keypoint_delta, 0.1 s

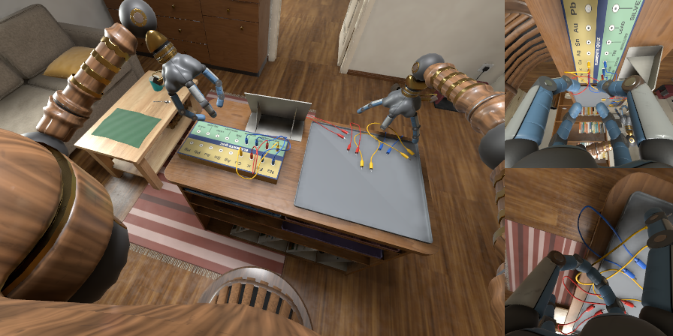R 588 678 673, 5 100 5, -70 8 -71, 0, tips 0 -8 166, 127 0 171, 0 7 163, -127 0 171. L -140 473 544, 49 86 -16, -36 37 86, 50, tips 0 35 179, 35 0 178, 0 -35 179, -35 0 179. Base. Camera 723, 0 83 55, 100 0 0

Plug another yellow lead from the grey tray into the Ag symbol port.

R500497500t500506495i500500500m500495496r499500499 L500500500502498496498502504i500500500m500500500r500500500 B500500500
